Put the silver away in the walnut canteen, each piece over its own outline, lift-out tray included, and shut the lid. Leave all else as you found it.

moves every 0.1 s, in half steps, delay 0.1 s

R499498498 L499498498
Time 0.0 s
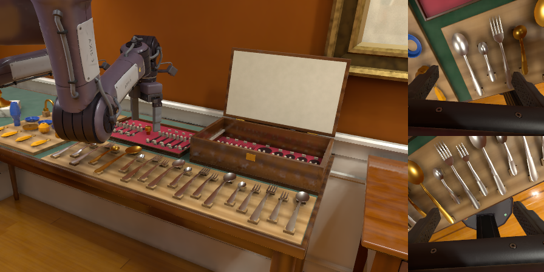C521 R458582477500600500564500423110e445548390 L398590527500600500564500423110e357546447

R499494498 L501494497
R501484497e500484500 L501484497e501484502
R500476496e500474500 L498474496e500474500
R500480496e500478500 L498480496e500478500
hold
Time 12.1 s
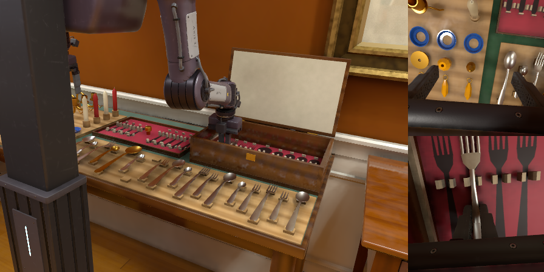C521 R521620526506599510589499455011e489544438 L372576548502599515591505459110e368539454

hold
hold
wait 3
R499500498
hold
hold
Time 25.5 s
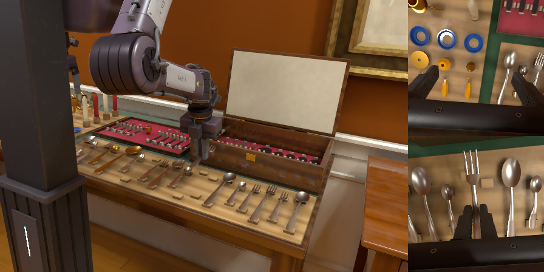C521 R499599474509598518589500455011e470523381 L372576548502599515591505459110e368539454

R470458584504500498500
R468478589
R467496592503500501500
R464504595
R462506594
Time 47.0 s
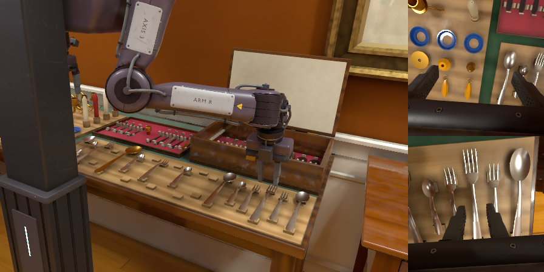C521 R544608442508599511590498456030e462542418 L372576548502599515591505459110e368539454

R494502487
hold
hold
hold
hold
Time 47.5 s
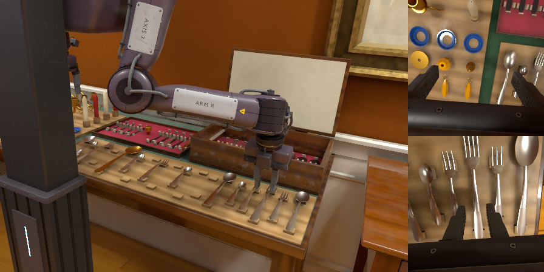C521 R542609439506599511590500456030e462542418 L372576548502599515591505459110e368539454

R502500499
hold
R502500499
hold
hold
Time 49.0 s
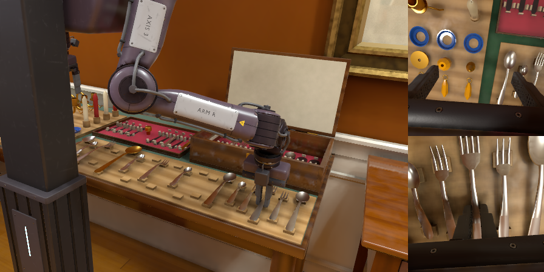C521 R542620440505599510589500455011e463540410 L372576548502599515591505459110e368539454

hold
R500498500502500499497
hold
R499498498500500500500
hold
R500496500
R498474501499500498500
R498448505500500496500
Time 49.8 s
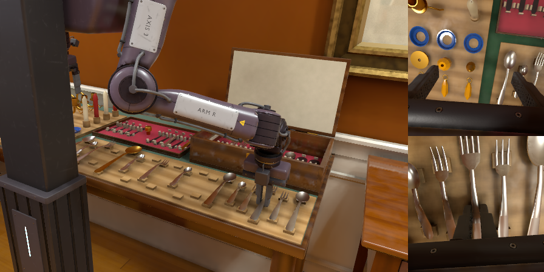C521 R543618440506599511589500455011e462540410 L372576548502599515591505459110e368539454

R502424513498500487500
R503406521498500477500e464482476
R504402527498500470500e465466437
R503410534501500470500e474460428
R498438559502500481500e500478453
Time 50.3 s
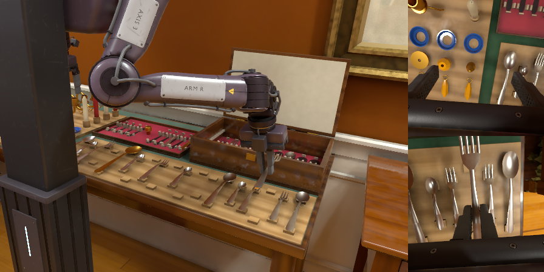C521 R544594446527596509587480455011e454534402 L372576548502599515591505459110e368539454

R495468585e530502483
R495492598503498501500e546518504
R496502605504498505500e555524517
R493506604504500507500e553528536
R491506605504500509500e547532555
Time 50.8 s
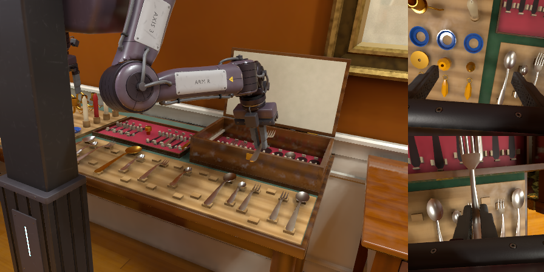C521 R542591473526596511587481455011e466538403 L372576548502599515591505459110e368539454

R488506604505498511500
R488506604506498513500
R487510602504500518500
R487514600501500520500
R488516599497500517500
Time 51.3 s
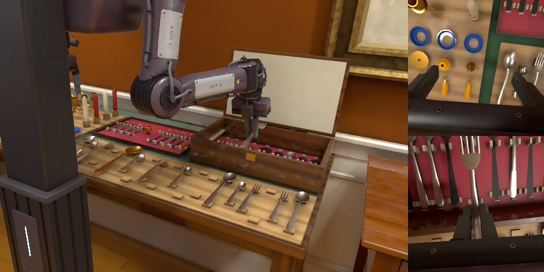C521 R540594502512598514589496455011e475545427 L372576548502599515591505459110e368539454

R489518592495500512500
R492526566495500507500
R498534537
R498522514
hold
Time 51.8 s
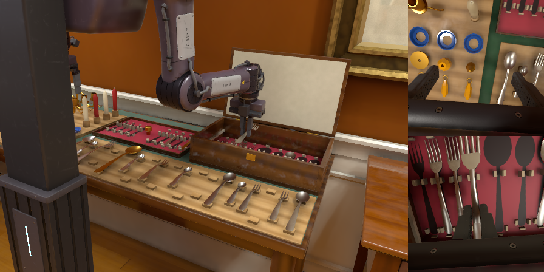C521 R538602518506599510589500455011e485545438 L372576548502599515591505459110e369539454

R498498496
hold
hold
hold
R499528498
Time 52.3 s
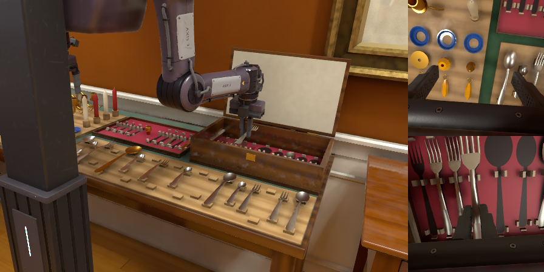C521 R538602518506599511589500455011e485545438 L372576548502599515591505459110e368539454

R499556498
R500566496
R501562497
R499546498
R499526498
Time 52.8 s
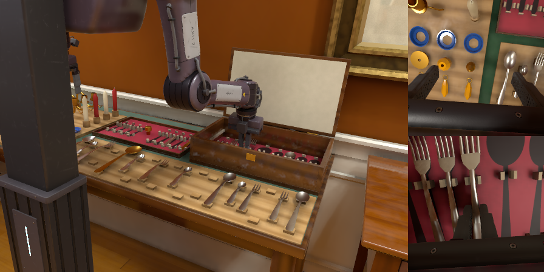C521 R538618518506599510589500455011e490544437 L372576548502599515591505459110e368539454

R499514498
R497510499500500500508
hold
R500500500
hold
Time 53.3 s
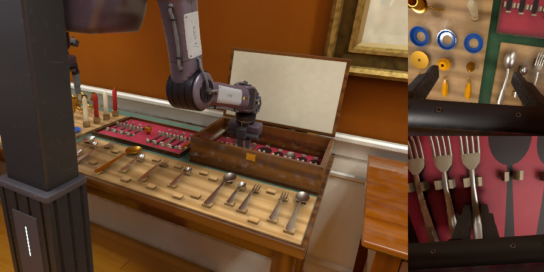C521 R538620518506599511589500455019e491544437 L372576548502599515591505459110e368539454

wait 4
R498498496
hold
hold
hold
R497472499
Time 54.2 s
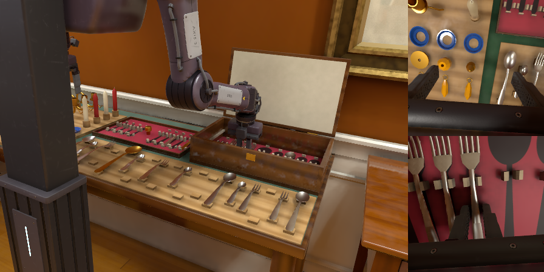C521 R538620518506599510589500455019e490544437 L372576548502599515591505459110e368539454

R497446495502500499511
R489434472504500498500
R481430447506500495500
R474434428513500489500
R470442417515500486500
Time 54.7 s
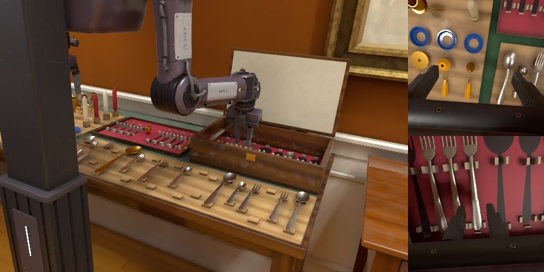C521 R534603508510598516589498455030e479545425 L372576548502599515591505459110e368539454

R468456411511500486500
R469472408505500491500
R467496405502500495500
R463516402498500496500
R462526399493500504500e472454425
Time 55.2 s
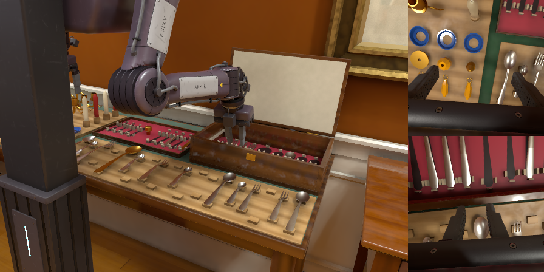C521 R525598483518596521589493455030e466535397 L372576548502599515591505459110e368539454

R460532399489500510500e454464460
R459536402486500513500
R459536407487500515500
R467528423493500512500
R477520444495500509500
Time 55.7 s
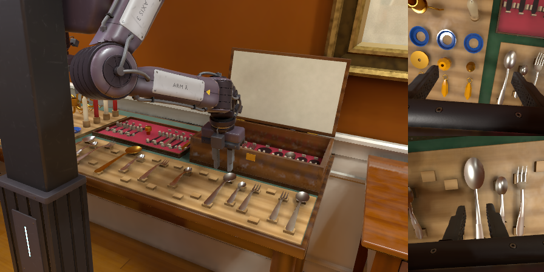C521 R514607458507599512590499455030e452527391 L372576548502599515591505459110e368539455

R488512470
hold
hold
hold
hold
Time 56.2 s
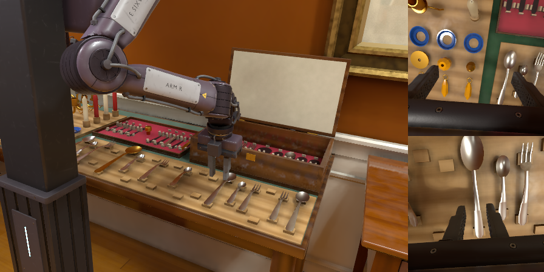C521 R513609454505599510590500456030e451526391 L372576548502599515591505459110e368539455

hold
R502500499
hold
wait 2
R500526500
R500550500
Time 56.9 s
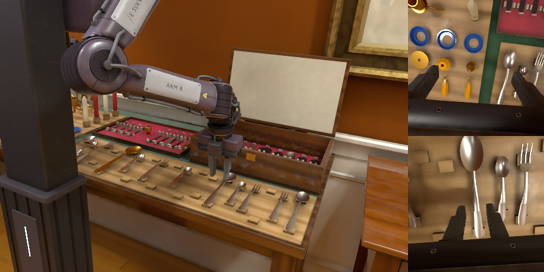C521 R513610454506599510590500455030e452526390 L372576548502599515591505459110e368539454

R500550500
R499538498502498499479
R499522498
R499508498500500500500
hold
